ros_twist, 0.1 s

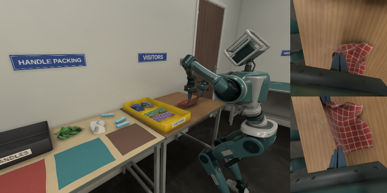R 412 -93 874, 8 40 -91, 100 -3 7, 2. L 416 78 880, 0 0 -100, 99 -13 0, 2. Base. Camera -260 1133 1287, 76 -58 -30, -62 -79 -2

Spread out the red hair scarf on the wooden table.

right_twist: {linear: {x: -0.121, y: 0.006, z: -0.101}, angular: {x: -0.11, y: -0.02, z: 0.00}}
right_gripper: {position: 0.001}
left_twist: {linear: {x: -0.124, y: 0.003, z: -0.098}, angular: {x: -0.01, y: -0.02, z: -0.26}}
left_gripper: {position: 0.000}
cmd_vel: {linear: {x: 0.000, y: 0.000}, angular: {z: 0.00}}
